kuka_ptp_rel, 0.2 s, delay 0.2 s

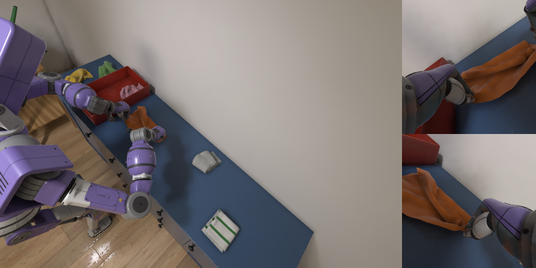R joints 68 50 -53 114 34 -70 47, 528 -176 43, 3 0 -100, 99 14 3, 0, tips 15 38 126, 17 51 125, 6 45 63, -10 43 56. L joints 82 31 -75 117 22 -92 79, 495 47 44, 5 0 -100, -100 -7 -5, 0, tips 14 -39 125, 16 -52 126, 6 -45 62, -10 -44 56. Torso joints 419. Base. Camera 180 -614 1000, 49 26 -83, 67 -73 16

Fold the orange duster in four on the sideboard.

R: PTP_REL {A1 0.58, A2 1.26, A3 1.67, A4 1.87, A5 0.20, A6 0.30, A7 0.11}
L: PTP_REL {A1 1.64, A2 -0.55, A3 1.05, A4 0.81, A5 -0.48, A6 -1.06, A7 -1.01}
L: GRIP(0.4)
